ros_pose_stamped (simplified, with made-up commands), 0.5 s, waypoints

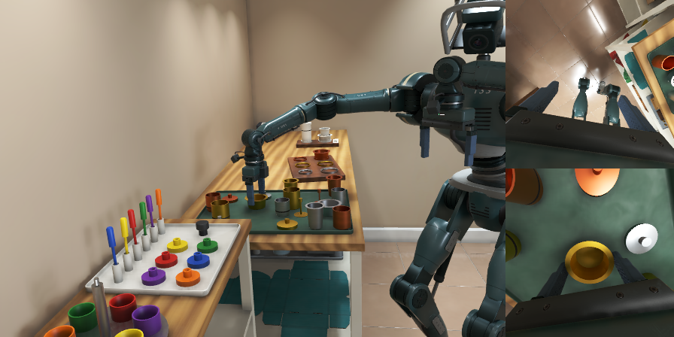R 583 -450 39, 1 1 -100, -83 -56 -1, 81. L 391 143 252, 0 0 -100, 0 -100 0, 110. Base. Camera 1340 806 536, -50 -83 -26, -85 53 -7
right_pose: {position: {x: 0.5830, y: -0.4496, z: 0.0390}, orientation: {x: -0.883, y: 0.470, z: -0.002, w: 0.004}}
right_gripper: {position: 0.0806}
left_pose: {position: {x: 0.3914, y: 0.1430, z: 0.2516}, orientation: {x: 1.000, y: 0.000, z: 0.000, w: 0.000}}
left_gripper: {position: 0.1100}
base: {forward: 0.0000, left: 0.0000, turn_left: 0.000}

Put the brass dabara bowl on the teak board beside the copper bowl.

right_pose: {position: {x: 0.5482, y: -0.4667, z: 0.1012}, orientation: {x: -0.883, y: 0.470, z: -0.003, w: 0.005}}
right_gripper: {position: 0.0736}
left_pose: {position: {x: 0.3913, y: 0.1430, z: 0.2517}, orientation: {x: 1.000, y: 0.000, z: 0.000, w: 0.000}}
base: {forward: 0.0002, left: -0.0002, turn_left: 0.000}
